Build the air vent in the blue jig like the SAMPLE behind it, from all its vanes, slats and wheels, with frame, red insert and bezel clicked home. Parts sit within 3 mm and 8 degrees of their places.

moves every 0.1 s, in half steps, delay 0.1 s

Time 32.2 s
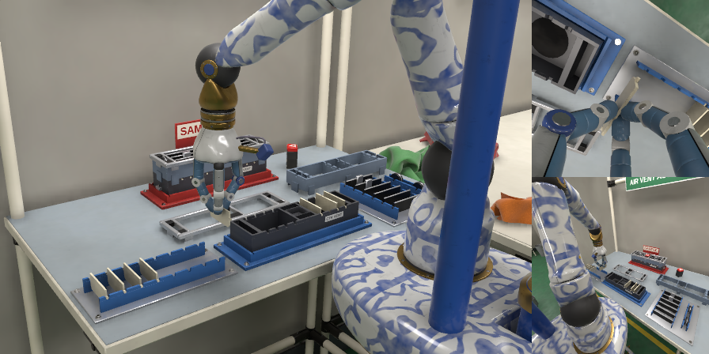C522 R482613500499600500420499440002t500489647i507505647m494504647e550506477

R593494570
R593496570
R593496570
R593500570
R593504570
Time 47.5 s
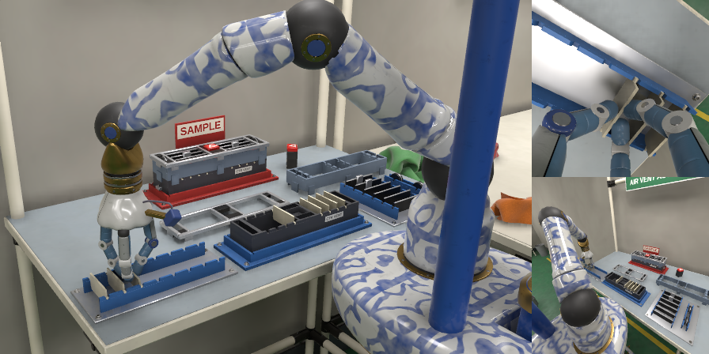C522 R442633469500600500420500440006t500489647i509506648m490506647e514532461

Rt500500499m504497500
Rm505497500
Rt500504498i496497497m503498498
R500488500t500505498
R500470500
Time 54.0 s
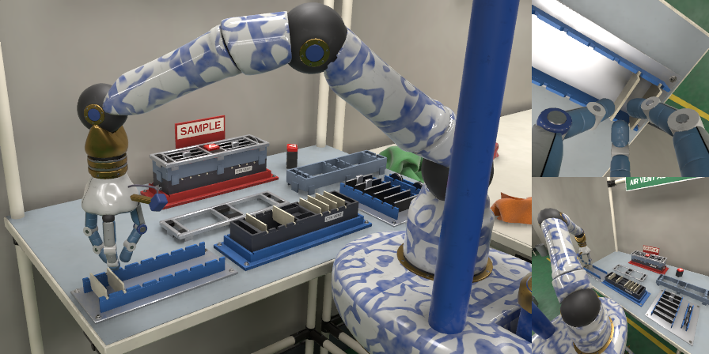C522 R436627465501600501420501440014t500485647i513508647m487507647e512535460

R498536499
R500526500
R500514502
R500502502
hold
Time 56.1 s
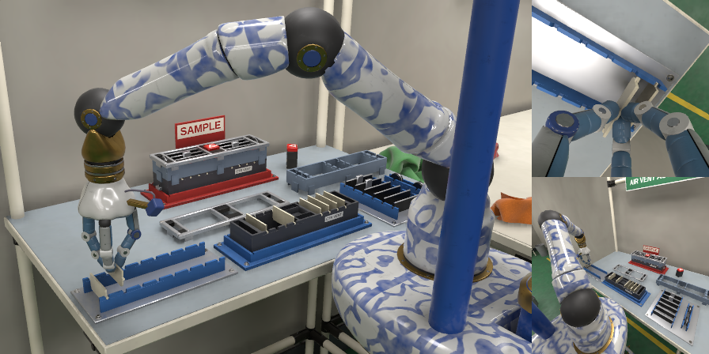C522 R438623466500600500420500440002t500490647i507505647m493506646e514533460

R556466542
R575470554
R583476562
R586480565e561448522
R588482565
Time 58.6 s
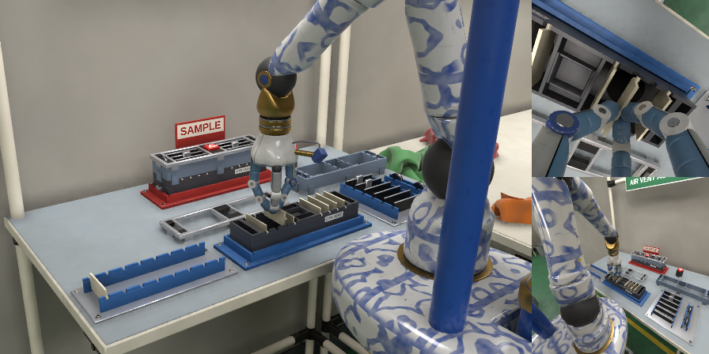C522 R503623515501600499420500441002t500490647i507505647m493506646e552506480

R502516500
R500514500
hold
hold
hold
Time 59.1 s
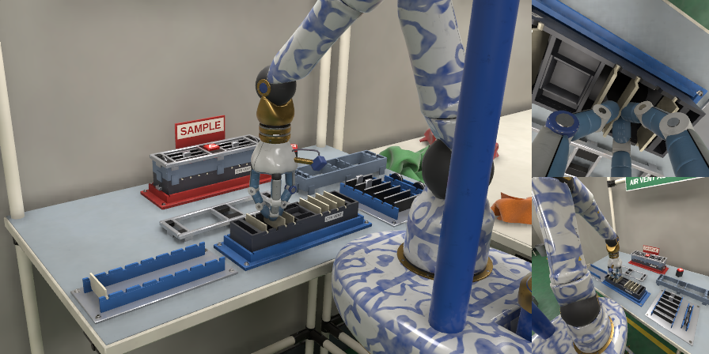C522 R503625515501600499420500441002t500490647i507505647m493506646e550506480

Rt500503499i499498499m501499500
Rt500501500i499500500m501500500
Rt500499500i501500500m499500500
Rt500498500i502501500m498501500
Rt500497500i502501500m497501500
Ri503501500m497501500
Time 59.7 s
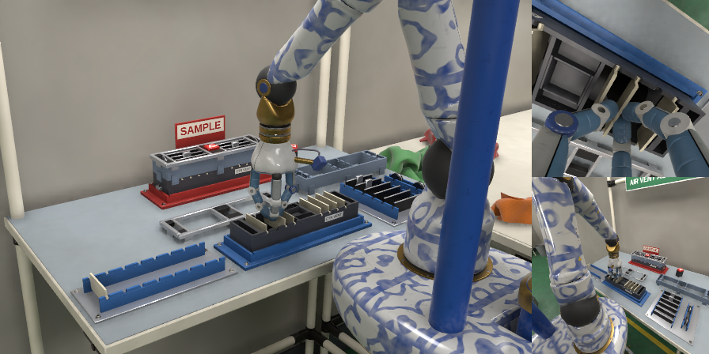C522 R503625515501600499420500441006t500488648i508506647m492507646e550506480

Rt500496499i505502500m496501500
Rt500498499i504501500
hold
hold
R500490500
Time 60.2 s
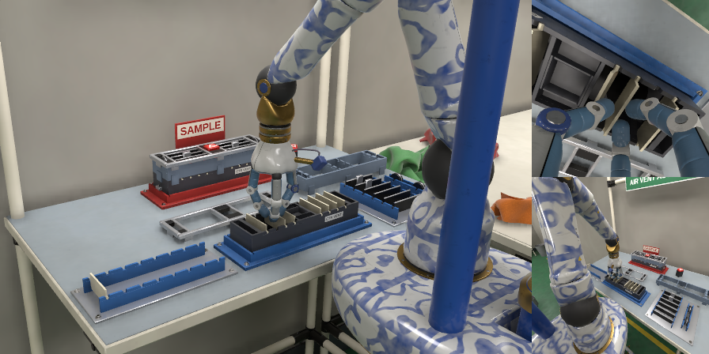C522 R503625515501600499420500441014t500485647i512508647m487508646e550506480

R500474500
R494464493
R482466486
R460474471
R435480452
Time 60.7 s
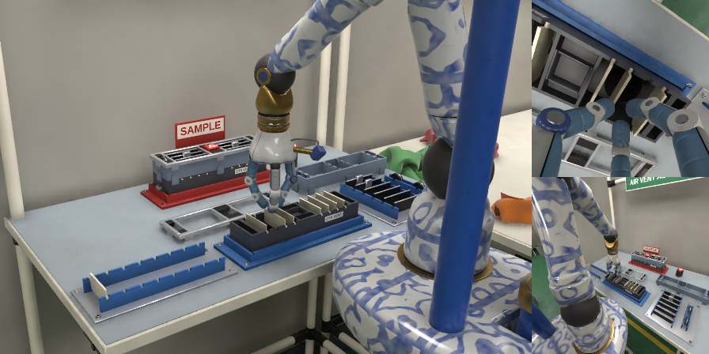C522 R499618512501600499420500441014t500485647i513508647m487508646e554505479

R417486440
R411492433
R411496433e447522468
R411500433e444526464
R409502434
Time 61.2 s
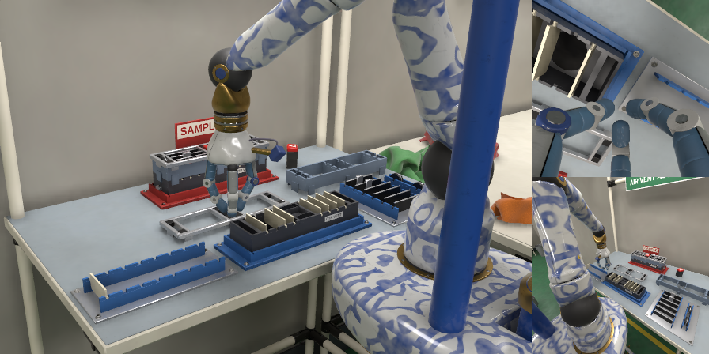C522 R476616495501600500420501441014t500485647i513508647m487508646e541510472

R409502434
R409502434
R411504433500498502500
R409506434
R409508434e442552467
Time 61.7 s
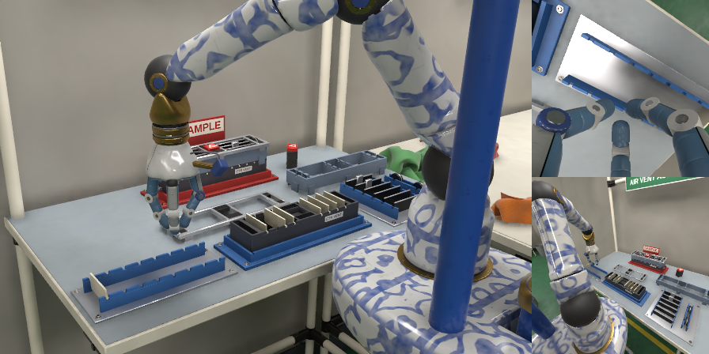C522 R453617477502600500420501440014t500485647i513508647m487508646e525520465

R410510436499500504500e443558469
R412514435
R422520443
R438528458
R459536475
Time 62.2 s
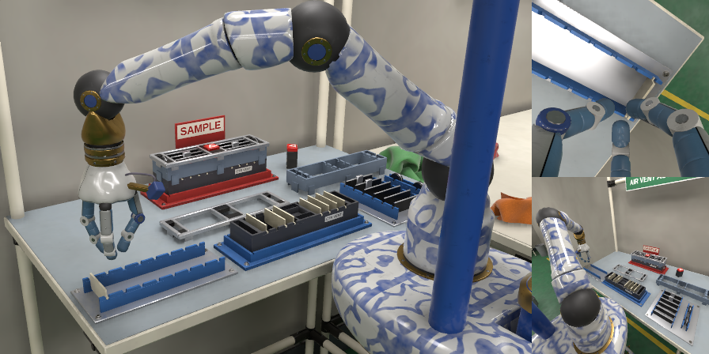C522 R432622462501600500420501440014t500485647i513508647m487508646e511537459

R481544488
R495544497
R500538500
R499526502
hold
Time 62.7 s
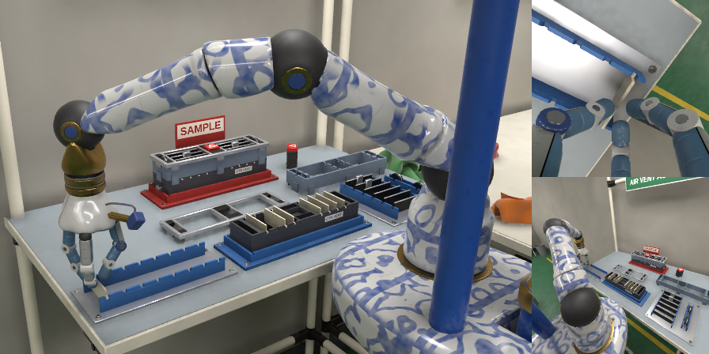C522 R430632460500600500420500440014t500485647i513508647m487508646e507543458

hold
R502500500
hold
Rt500506499i495497499m504497500
R502498501
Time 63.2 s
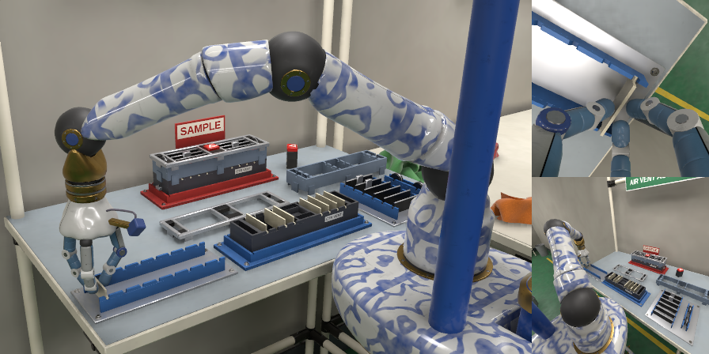C522 R430633460500600500420500440014t500485647i513508647m487508646e507543458

R504498501t500506500i495497500
Rt500499500i496497500m504497500
Rt500499500i496497500m505497500
R500500502t500502499i498498499m501499499
Rt500505498i497498498m502499498
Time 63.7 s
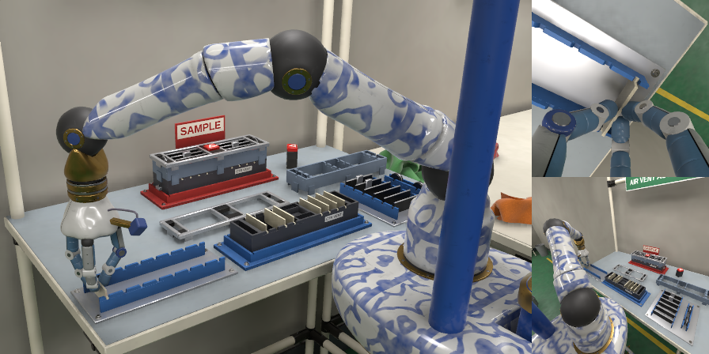C522 R430632460500600500420500440004t500487647i507505647m492505647e507542458

hold
Rm503498498
Rt500504499
Rm502498499
hold
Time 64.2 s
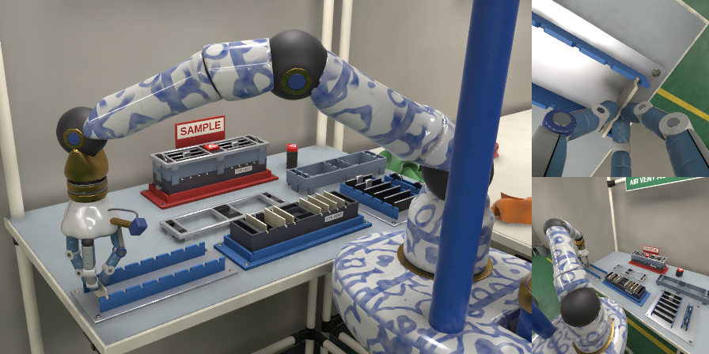C522 R430633460500600500420500440003t500489647i507505647m492505646e507542458

hold
hold
R500488500
R500470500
R502458501
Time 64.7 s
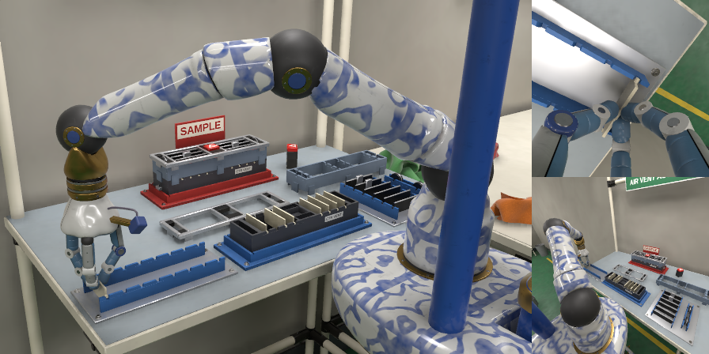C522 R430629460500600500420500440003t500490647i507505647m492505647e508541458

R507456504
R525460517
R546464536e538450503
R566470552
R580474558
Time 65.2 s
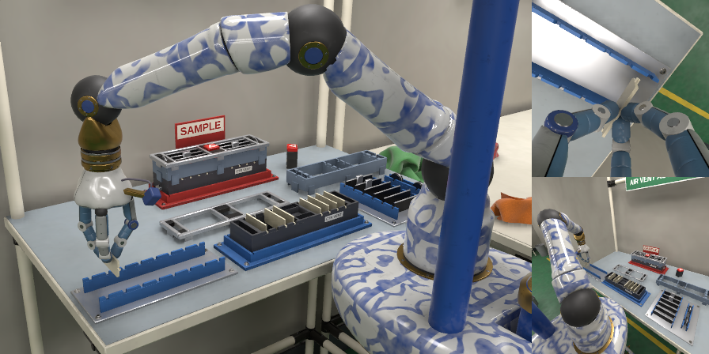C522 R441619469499600499420499440003t500490647i507505647m492505647e516530460

R586478563
R588482565
R588486565
R589486567
R588486565
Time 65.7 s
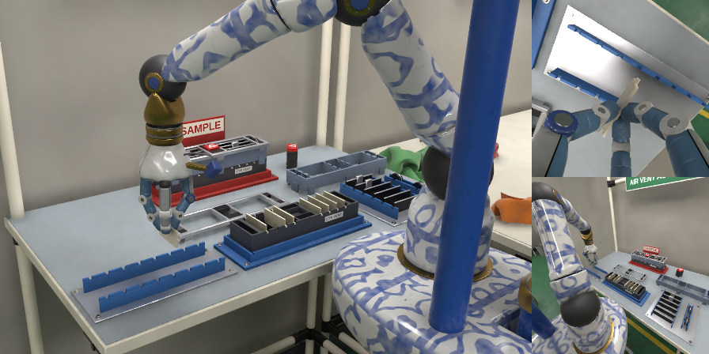C522 R461615484499600499420499440003t500490647i507505647m492505647e533515468

R588488565e557466523
R586490565
R586492565
R589494567
R589498567
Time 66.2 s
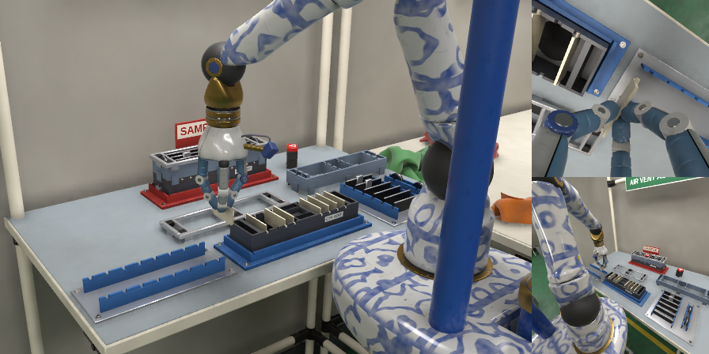C522 R484613501499600499420499440003t500490647i507505647m492505647e549507475

R578504559
R563514548
R541522531
R520530516
R506528507
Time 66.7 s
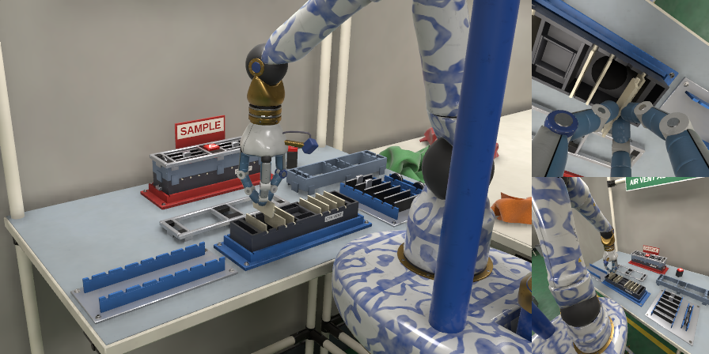C522 R498617511499600499420499440003t500490647i507505647m492505647e555505479

hold
hold
R502500500
R500500500
R500506500
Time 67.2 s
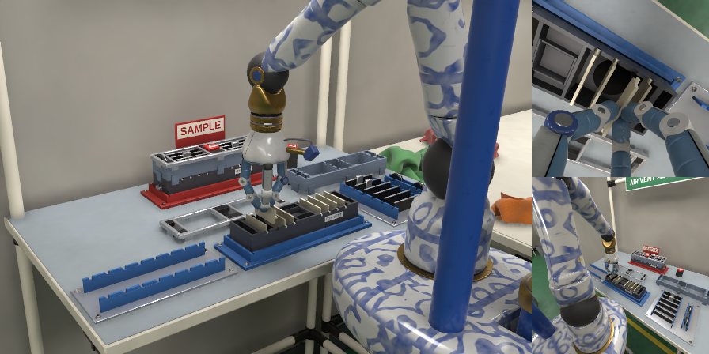C522 R498619512500600500420500440003t500490647i507505647m492505647e553505479

R502518501500498500500
R502524501
R500522500
R500516500
R502514500498500500500
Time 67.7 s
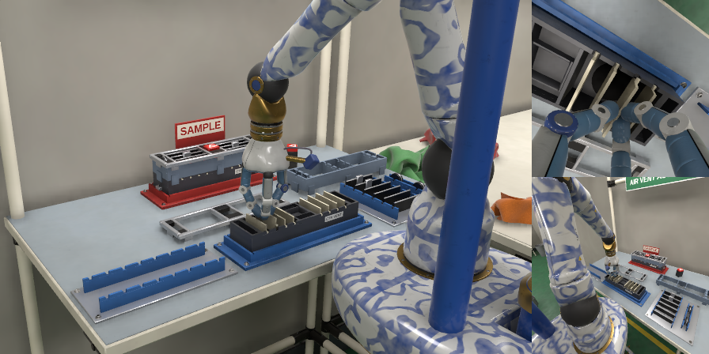C522 R498624512500600500421500439003t500490647i507505647m492505647e550506479

R502510500
hold
R500500500
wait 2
Rt500502499i499499499m501499499
Rt500501500i499500500m501500500
Rt500499500i501500500m499500500
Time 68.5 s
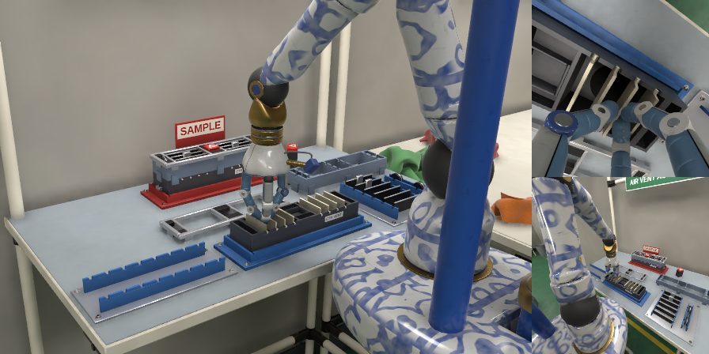C522 R499625512500600499421499439003t500489647i507506647m492506647e549507479

Rt500498500i502501500m498501500
Rt500497500i503501500m497501500
Rt500497500m497501500
Rt500497500i505502500m497501500
Rt500498499i504501500
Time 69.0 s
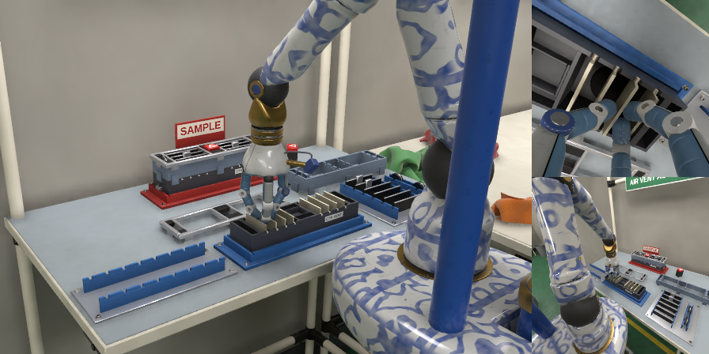C522 R499625512500600499421499439010t500486648i509507647m489507647e549507480

hold
Rm499500500
R500492500m499500500
R500478500
R503466503
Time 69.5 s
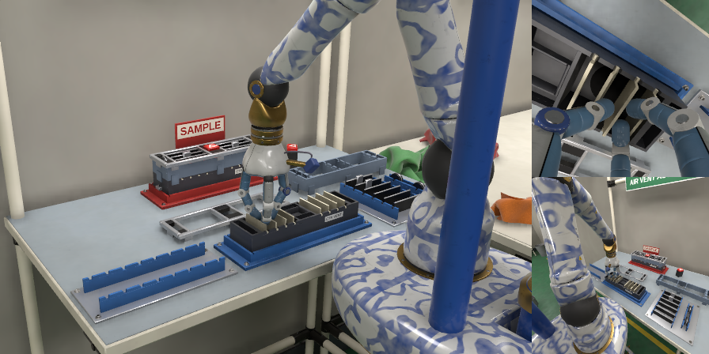C522 R499624512500600499421499439014t500485647i513508647m488507647e550506480

R505464511
R509470520
R513480530
R515488527
hold
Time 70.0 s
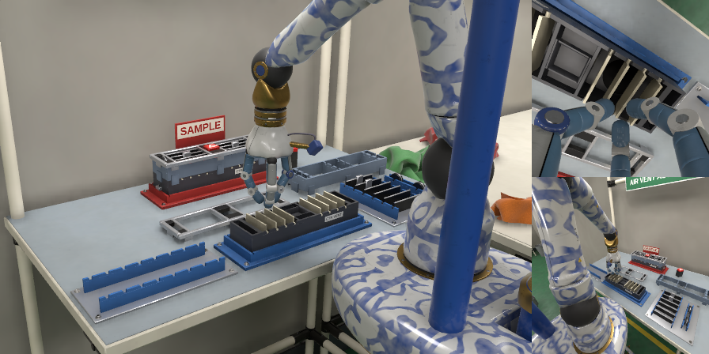C522 R501617516500600499421499439014t500485647i513508647m487508647e555505481

hold
hold
hold
hold
hold
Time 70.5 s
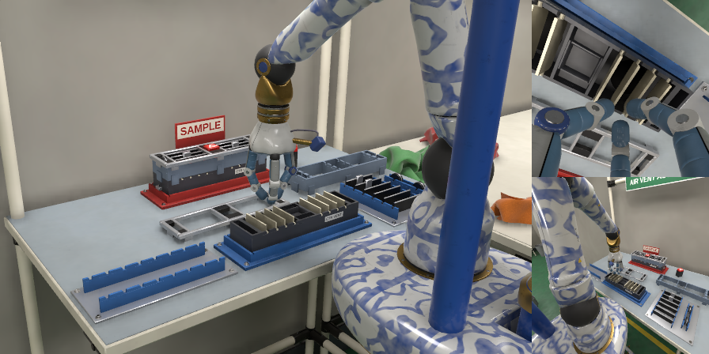C522 R501617517500600499421499439014t500485647i513508647m487508647e555505481

hold
hold
hold
hold
hold
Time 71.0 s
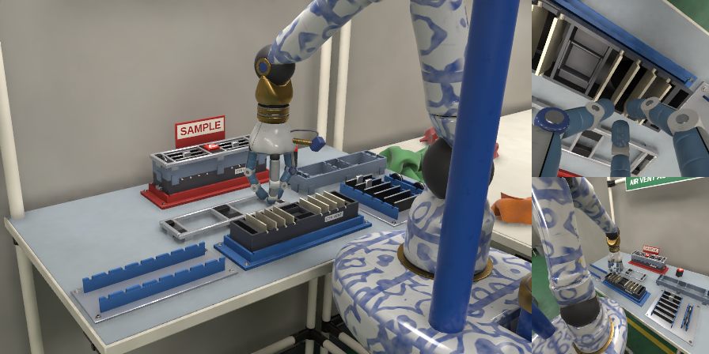C522 R501617517500600499421499439014t500485647i513508647m487508647e555505481

hold
hold
hold
R510502524500504500500t500499500i502500500m498501500
R523504550500510500500t500493500i507503500m493504500
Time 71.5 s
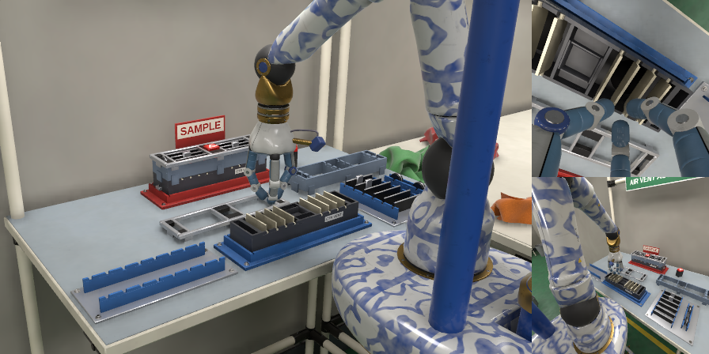C522 R501617517500600499421499439014t500485647i513508647m487508647e555505481

R531506568500522500500t500488500i511506500m489506500e482506509
R532506572502530500500t500484500i514509500m485508500
R530504571502536500500t500482500i516510500m484509500
R531504568500538500500t500482500i517510500m483510500
R531506568500538500500t500482500i517510500m483510500
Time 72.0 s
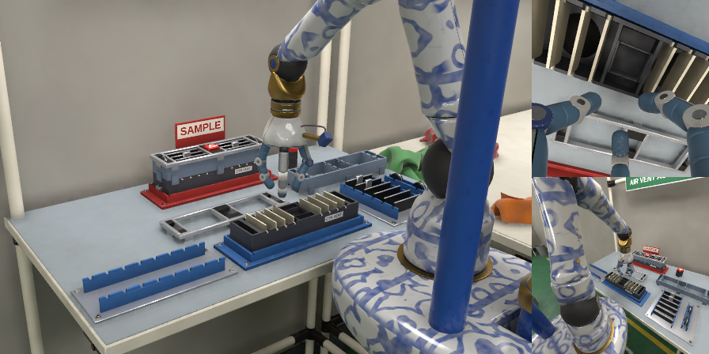C522 R509618535500600499408499460052t500465647i529517647m471517647e550507485

R529506569502538500500t500482500i517509500m483510500
R529506567501538498500t500482500i517509500m483510500
R531504567502538500500t500482500i517509500m483510500
R531504567502538500500t500483500i516509500m485509500
R531506567500538500500i511506499
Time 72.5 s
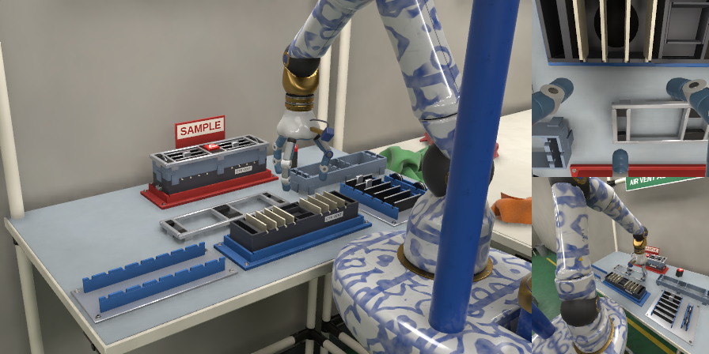C522 R518620554500600499400500497114t500435647i556532648m443533647e543510492

R529506567500538500500e467524533
R529506567502538500500
R531504567502538500500
R531504567502538500500
R531504567502538500500
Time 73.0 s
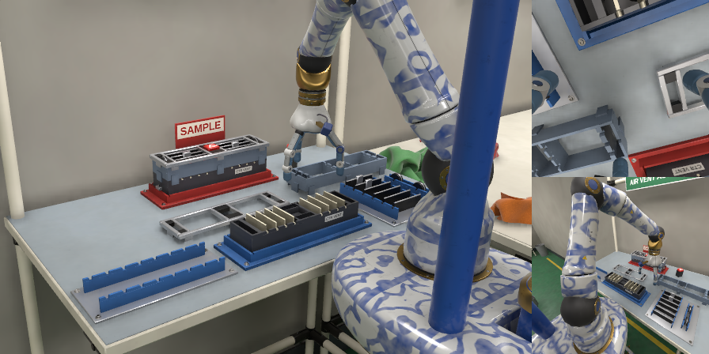C522 R525621570500600499404500528126t500429647i562535647m439536647e535517503

R528506565502536500500
R529506567500536500500
R529506567500538500500
R531504567502538501500e487536548
R531504568502538500500
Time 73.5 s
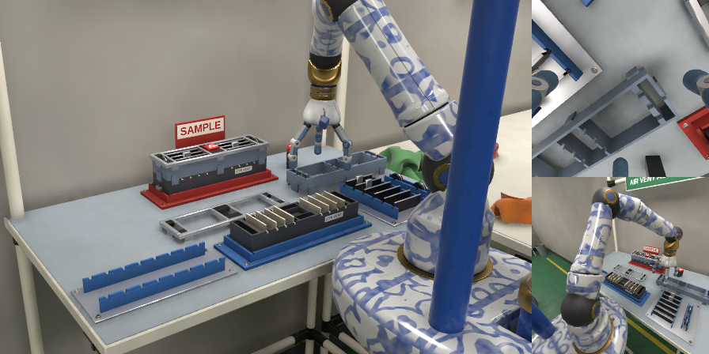C522 R532623588500600499419501559126t500429647i562535647m439536647e532526516

R532504570502538500500
R533506574502534500500
R531506568502524501500
R526506555502514500500
R514502532
